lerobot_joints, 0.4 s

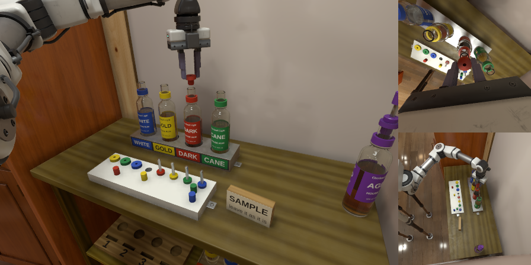R joints -49 102 81 94 78 98 88, 766 5 285, 0 0 -100, 71 -71 0, 30. Torso joints 649. Base. Camera 176 -319 457, 78 40 -48, 44 -90 -4
{"j1.pos": -48.7, "j2.pos": 101.9, "j3.pos": 80.8, "j4.pos": 93.6, "j5.pos": 77.5, "j6.pos": 98.2, "j7.pos": 88.1, "grip.pos": 28, "t1.pos": 648.5, "forward.pos": 0.0, "left.pos": 0.0, "turn_left.pos": 0.0}

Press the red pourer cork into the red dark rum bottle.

{"j1.pos": -48.7, "j2.pos": 101.5, "j3.pos": 81.1, "j4.pos": 93.7, "j5.pos": 78.0, "j6.pos": 97.9, "j7.pos": 88.2, "grip.pos": 0, "t1.pos": 648.5, "forward.pos": -0.1, "left.pos": -0.1, "turn_left.pos": 0.0}
